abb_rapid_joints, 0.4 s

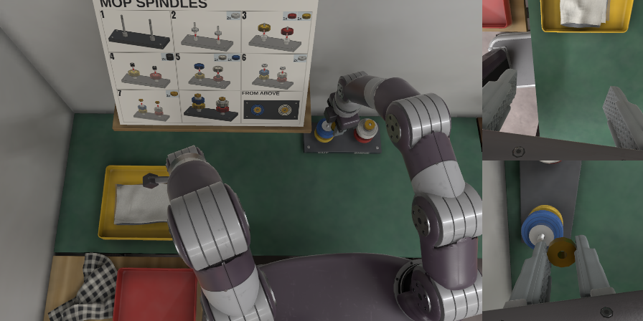R joints -10 49 20 76 -1 35 -91, 519 -111 164, 0 -1 -100, -98 -20 1, 28. L joints 17 2 21 129 0 29 -123, 307 266 309, -1 0 -100, 96 -27 -1, 93. Torso joints 839. Base. Camera 55 184 1287, 32 -2 -95, -8 -100 -1
T_ROB_R: MoveAbsJ [-9.9,49.2,20.0,75.7,-0.9,35.3,-91.0], vmax, fine, tool0;
T_ROB_R: g_MoveTo 28.3;
T_ROB_L: MoveAbsJ [17.4,1.8,20.8,128.8,0.1,28.9,-122.9], vmax, fine, tool0;
T_ROB_L: g_MoveTo 92.7;
Set_torso [839.5];
Set_base [0.0,0.0,0.0];

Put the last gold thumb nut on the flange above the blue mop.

T_ROB_R: MoveAbsJ [-10.1,54.9,16.8,68.6,-0.9,40.0,-105.5], vmax, fine, tool0;
T_ROB_R: g_MoveTo 0.0;
Set_base [0.0,-0.1,0.0];
